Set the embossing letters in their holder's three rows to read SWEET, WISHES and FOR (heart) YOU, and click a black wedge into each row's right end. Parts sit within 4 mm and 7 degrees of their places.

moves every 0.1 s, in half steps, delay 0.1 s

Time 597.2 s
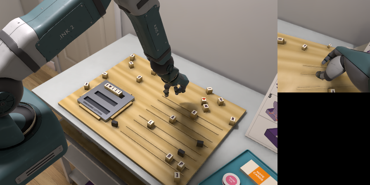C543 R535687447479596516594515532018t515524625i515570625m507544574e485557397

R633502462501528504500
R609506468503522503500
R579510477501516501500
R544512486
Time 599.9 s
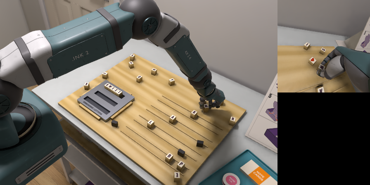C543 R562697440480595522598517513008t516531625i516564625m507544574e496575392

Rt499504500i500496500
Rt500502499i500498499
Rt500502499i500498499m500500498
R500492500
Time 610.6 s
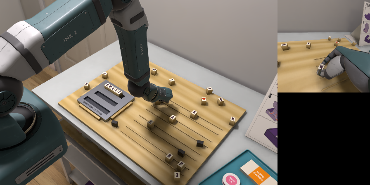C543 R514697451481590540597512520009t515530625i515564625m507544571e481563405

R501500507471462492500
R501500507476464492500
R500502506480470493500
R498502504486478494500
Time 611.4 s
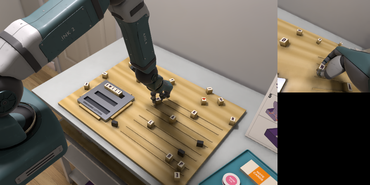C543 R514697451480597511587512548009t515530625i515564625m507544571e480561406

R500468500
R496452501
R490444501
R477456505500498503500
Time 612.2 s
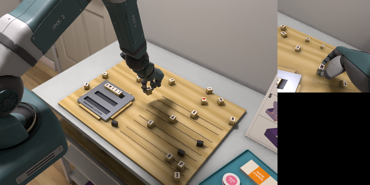C543 R499684454476597510583515553009t515530625i515564625m507544571e470547406

R370498530497482508500
R370498530497480508500
R369498528497480508500
R371498528497480508500
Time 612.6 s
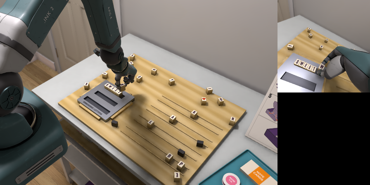C543 R471683459470595503574521564009t515530625i515564625m507544571e456544413

R381502527497480506500
R414510519498486504500
R453520511498494504500
R478526506
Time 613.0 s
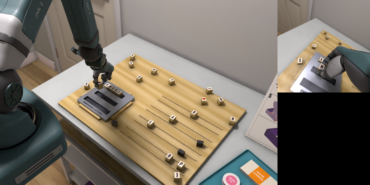C543 R453685463467594498566525571009t515530625i515564625m507544571e447545417

R491530502500498500500
R496526501
R499520501
R500512500
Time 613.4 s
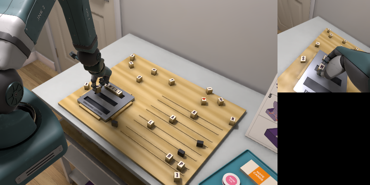C543 R452691464467594498565525571009t515530625i515564625m507544571e447550420

hold
hold
hold
hold
R497500503499494499500
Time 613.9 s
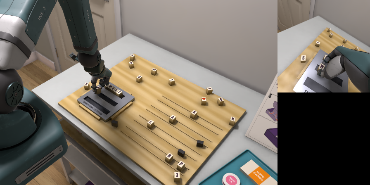C543 R452692464467594498565525571009t515530625i515564625m507544571e447551420

R497502506499490496500
R498508507
R501512507501498499500
R499512501513500496500
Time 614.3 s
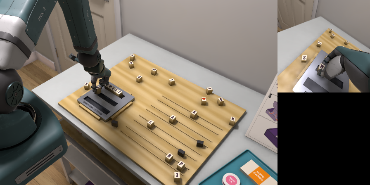C543 R452693465469595496562524574009t515530625i515564625m507544571e446552421

R495510494524500494500
R493510493523502495500
R494510497516502496500
hold
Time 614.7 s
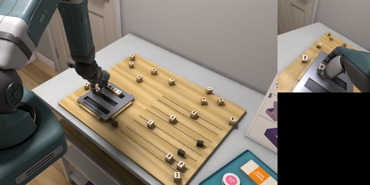C543 R451695465472595511564510576009t515530625i515564625m507544571e446556423

R499502499503500500500
hold
hold
Rt499503499
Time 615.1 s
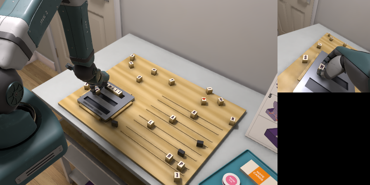C543 R451696465472595512564509577009t515530625i515564625m507544571e446557423

Rt500501500i500499500
Rt500499500i500501500
Rt501497500i500503500
Rt500495500i500505500
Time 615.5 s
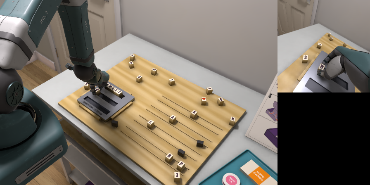C543 R451696465472595512564509577011t515529625i515565625m507544571e446557423

Rt500494500i500506500m500500502
hold
Ri500504500
R500496500t501500500m499500502
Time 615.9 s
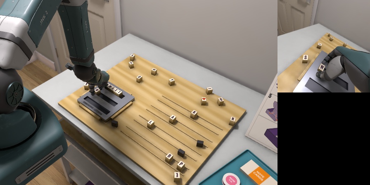C543 R451696465472595512564509577019t514524625i515570625m507544572e446557423

R500478500
R501460501i500499500
R507460499500500500500i500498500
R517470498500504500500
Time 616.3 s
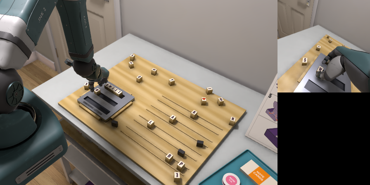C543 R451689464473595512564509576019t515524625i515571625m506544574e446551421

R541480500500510500500
R568488500500516500500
R600494500500522500500
R625498500500526500500
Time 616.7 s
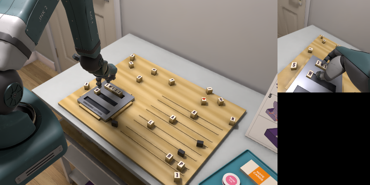C543 R465686465474595515572509569018t515524625i515571625m506544574e453548417

R636502498500528500500
R639502498500526500500
R639500498500526500500
R639500498501524499500
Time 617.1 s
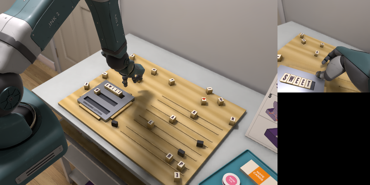C543 R494686465477595520584510553018t515524625i515571625m506544574e467552412

R639500498501522499500
R637502496501522499500
R640500496501520499500
R640500496501518499500
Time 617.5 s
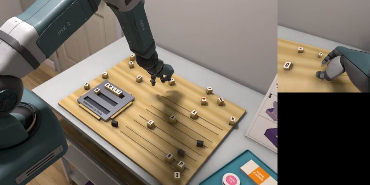C543 R523686466480595524592509539018t515524625i515571625m506544574e478559406

R637502496500518500500
R637502496500516500500
R637500496501516499500
R630502497501514499500
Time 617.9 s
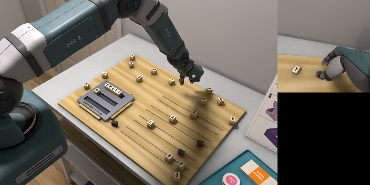C543 R553687466483595526596510527018t515524625i515571625m506544574e488571402

R601508497501510499500
R569512499501506499500
R537512499501504499500
R514512498
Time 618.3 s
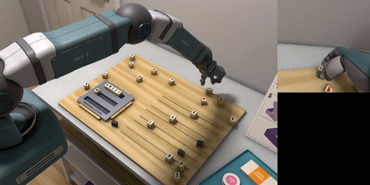C543 R569689466485595528597510521018t515524625i515571625m506544574e492585399

R503514497
R500516500
R500512500
hold
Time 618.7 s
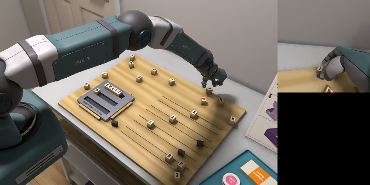C543 R569692466485595528597509521018t515524625i515571625m506544574e492588399

hold
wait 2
R504506502
R507512502501502499500
R506520500
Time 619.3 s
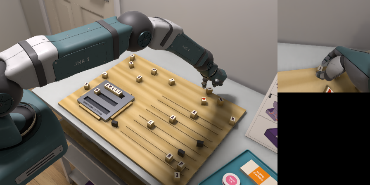C543 R570692466485595528597509521018t515524625i515571625m506544574e493590399

R503522500
R500518500
R500510500
R500504500
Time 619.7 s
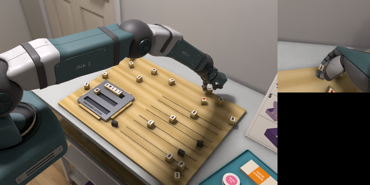C543 R570696466486595529598508520018t515524625i515571625m506544574e493594399

R500502500
hold
hold
Rt500506500i500495500
hold
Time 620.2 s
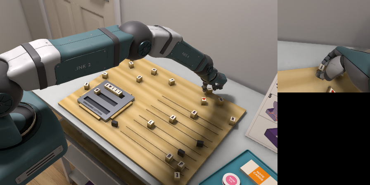C543 R570697466486595529598508520018t515524625i515570625m506544574e492595399

Ri500495500
Rt500505500i500495500
Rt500505500i500495500
Rt500501500i500499500
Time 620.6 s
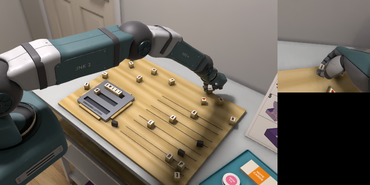C543 R570697466486595529598508520009t515531625i515565626m506544574e493595399

Rt500504499i500496499m500500499
Rt500504498m500500497
R500498500t500506498i500494498
R500484500m500500497
R500466500i501494499m500500497
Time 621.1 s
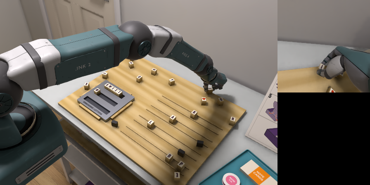C543 R570696466486595529598508520008t515531624i515564625m506544571e493593399

R494452500497496500500
R487448501493492501500
R474458502486482499500
R456474502477468499500
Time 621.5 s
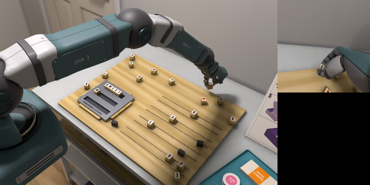C543 R569686466485596525597509524008t515531624i515564626m506544569e492582399

R430488504466446498500
R408496506456428499500
R396498505455418501500
R394498505456414502500
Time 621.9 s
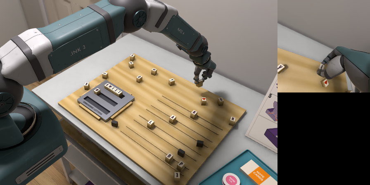C543 R552684465483598491578519559008t515531624i516564626m506544569e487574404

R394500505459412502500
R392502504463412504500
R394500502466410507500
R394500500467410508500
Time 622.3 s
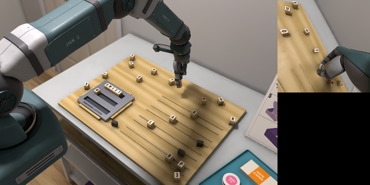C543 R530684464499590457528541587008t515531624i516564626m506544569e479569410

R394500500471408510500
R394502497473408512500
R395502495474410513500
R397500494475408517500
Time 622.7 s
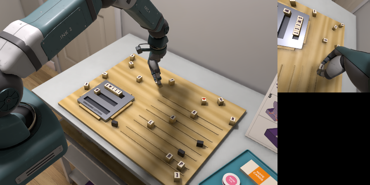C543 R509684463527581448467559574008t515531624i516564626m506544569e469566416

R398500493477408519500
R400500491478410520500
R400500491481408523500
R401498490480408526500
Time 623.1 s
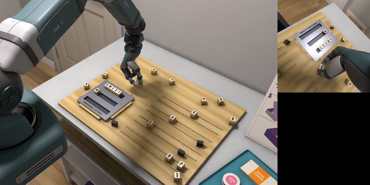C543 R488683462548579462423559525008t515531624i516564626m506544569e458564422

R404498490480410529500
R408498489480412532500
R410500490482414533500
R415502491482418533500
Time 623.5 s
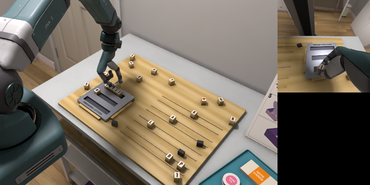C543 R467683461549586485417540461008t515531624i516564626m506544569e445563426

R438510492486440526500
R465518497491466517500
R486524499494484508500
R497528500498494504500
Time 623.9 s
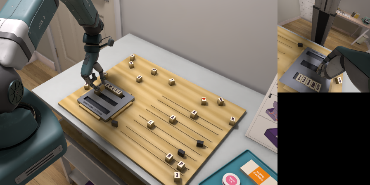C543 R454686461538592494434523428008t515531624i516564626m506544569e440568429

R501526499
R501520499
R501510499
R501504499
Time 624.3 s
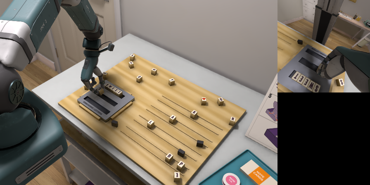C543 R454691461538592494435522427008t515531624i516564626m506544569e440571430

hold
hold
R500500500
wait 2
R500502503494502500500
R498506507489504499500
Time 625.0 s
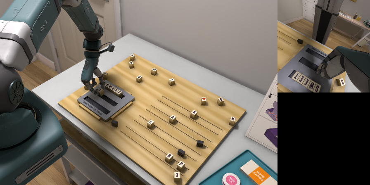C543 R454691460538592494434522428008t515531624i516564626m506544569e440572430

R496510504490504498500
R493512498493502498500
R499512501486502502500
R502512509476502503500
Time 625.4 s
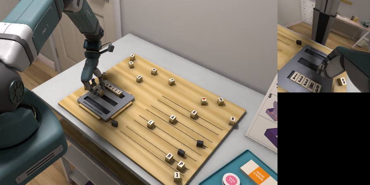C543 R453693461538591486433516428008t515531624i516564626m506544569e439580431

R501512510476500503500
R497510508483500502500
hold
R499502501497500500500
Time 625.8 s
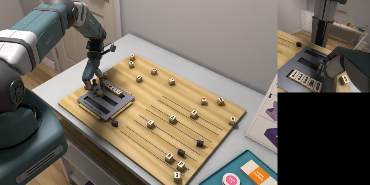C543 R453695462536589472432504427008t515531624i516564626m506544569e439594432

hold
hold
hold
hold
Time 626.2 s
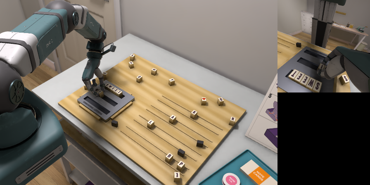C543 R453695462536589471432503427008t515531624i516564626m506544569e439595432

Rt500503500i500496499
Rt500501500i500499500
Rt500499500i500502500
Rt500497500i500504500
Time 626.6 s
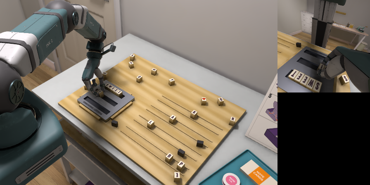C543 R453695462536589471432504427009t515530625i515564626m506544569e439595432

Rt500493500i500507500m500500501
Rm500500502
Rt500496500i500503500
Rm500500502
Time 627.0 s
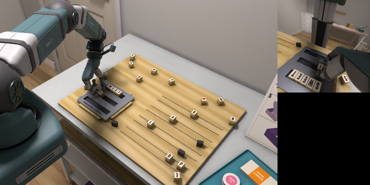C543 R453696462536589471432504427018t515524625i516571626m506544570e439595432

Ri500499499m500500502
Rm500500502
R500494500m500500502
R500474500m500500502
R499458499502504496500
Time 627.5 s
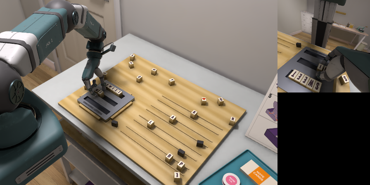C543 R453693462536589471432504427019t515524625i516570625m506544573e439593432

R494458503509512486500
R491468505514522477500
R488482508518530470500
R487494509523538466500
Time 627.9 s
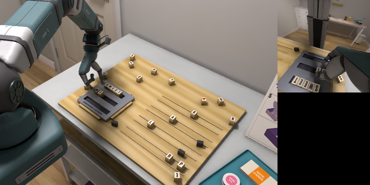C543 R452686463546585473424522439019t515524625i516570625m506544574e437579431

R485500514530552462500
R482502516536564459500
R482502516540572461500
R485500516541576468500
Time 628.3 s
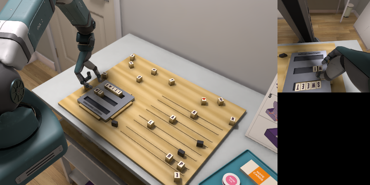C543 R448687467557577470418555485019t515524625i516570625m506544574e434567430

R486500518542578475500
R488500516543580482500
R488500516543580488500
R488498516543580496500
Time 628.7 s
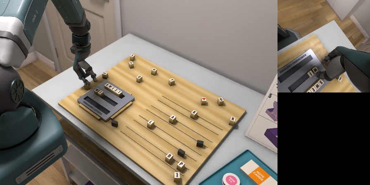C543 R444687470547580462437560549019t515524625i516570625m506544574e434557426

R487498515544580501500
R487498512545578508500
R487498512546578515500
R487498512544574519500
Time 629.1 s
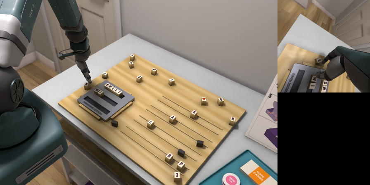C543 R440687473521593470478534591019t515524625i516570625m506544574e434550423

R490502509542564522500
R493506507535550520500
R496512504521530514500
R497516503510516508500
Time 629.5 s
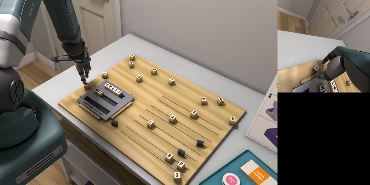C543 R438688475500599489511511599019t515524625i516570625m506544574e434550423

R499520501506506503500
R499518499
R500510500
hold
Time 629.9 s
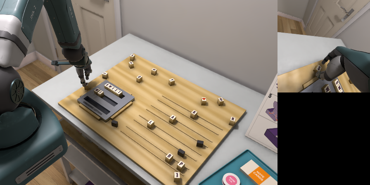C543 R438692476498600492514508599019t515524625i516570625m506544574e435553424

hold
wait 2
R500506500
R500512503
R500518503
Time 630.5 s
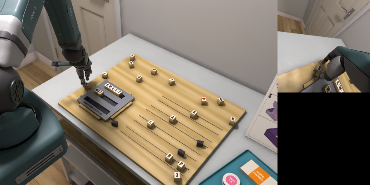C543 R438693476498600492514508599019t515524625i516570625m506544574e435554425

R501520501
R501518499
R500510500
R500504500
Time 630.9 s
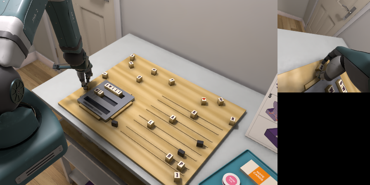C543 R438697476498600492514508599019t515524625i516570625m506544574e435557426

R500502500
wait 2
Rt500506499i499496500
hold
Rt500506500
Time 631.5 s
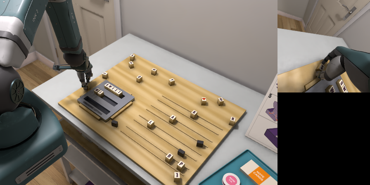C543 R438697476499600492514508599014t515527624i515568625m506544574e435558426

Ri500495500
Rt500503500
Rt500504500i500495500
Rt500502500i500499500
